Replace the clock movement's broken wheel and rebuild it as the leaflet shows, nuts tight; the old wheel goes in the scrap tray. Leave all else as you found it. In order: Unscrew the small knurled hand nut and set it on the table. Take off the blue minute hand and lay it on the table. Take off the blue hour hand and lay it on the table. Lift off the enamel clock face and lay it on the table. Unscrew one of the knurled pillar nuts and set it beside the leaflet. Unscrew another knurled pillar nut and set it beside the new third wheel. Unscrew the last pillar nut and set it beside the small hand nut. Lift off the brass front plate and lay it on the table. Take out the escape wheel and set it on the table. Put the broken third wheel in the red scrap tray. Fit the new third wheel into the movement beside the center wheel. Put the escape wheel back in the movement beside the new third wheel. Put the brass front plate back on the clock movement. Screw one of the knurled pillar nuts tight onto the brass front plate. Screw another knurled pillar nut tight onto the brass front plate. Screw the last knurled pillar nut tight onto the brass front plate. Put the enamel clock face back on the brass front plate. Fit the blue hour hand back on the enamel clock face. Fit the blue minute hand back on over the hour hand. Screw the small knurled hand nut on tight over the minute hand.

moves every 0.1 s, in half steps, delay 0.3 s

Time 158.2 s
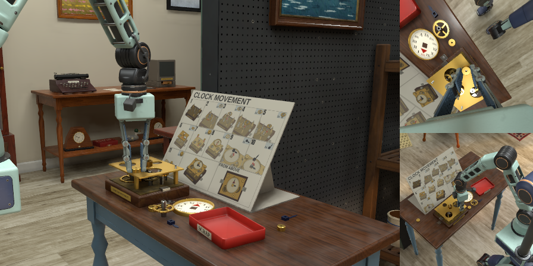C511 R458573519500600500404500472024e428436471

R502500500500392500500
R502500500500390500500
R502500500500388500500
R502500502500388500500e535510476
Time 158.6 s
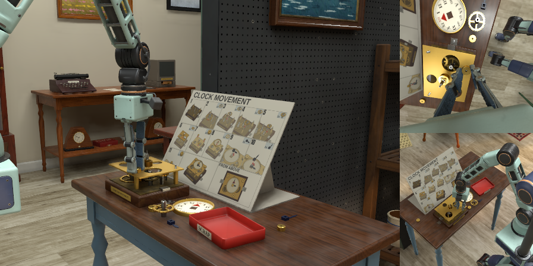C511 R458573519500600500457500410024e434437467

R502500502500390498500
R502500502500390498500
R502500502500392500500
R502500502500390500500e536518474
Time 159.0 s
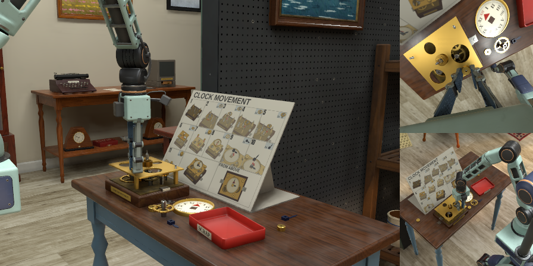C511 R458573519500600500549500413024e440438462

R502500502500390500500
R500500502500390500500
R500500502502390500500
R500500502502390500500e538524473
